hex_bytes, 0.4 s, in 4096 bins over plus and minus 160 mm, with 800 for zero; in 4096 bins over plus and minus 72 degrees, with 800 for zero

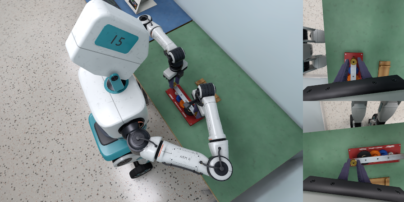R 179 972 383, 0 100 0, -28 0 96, 25. L 67 975 573, -1 100 0, 77 0 64, 35. Base. Camera 1056, -6 90 43, 100 7 0

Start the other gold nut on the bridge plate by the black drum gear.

8008008008037FBD2DFF07FC804809800800800BAE800800800
